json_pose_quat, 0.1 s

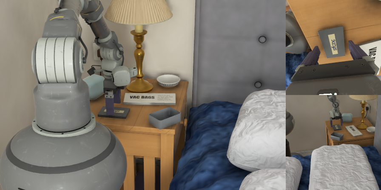R 570 10 653, 0 0 -100, 100 0 0, 94. Camera -1023 -426 1452, 89 18 -42, 19 -98 -1
{"arm": {"position": [0.570, 0.010, 0.653], "rotation": [0.003, -0.707, -0.707, 0.000], "gripper": 0.094}}

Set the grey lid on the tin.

{"arm": {"position": [0.570, 0.010, 0.636], "rotation": [0.002, -0.707, -0.707, -0.001]}}
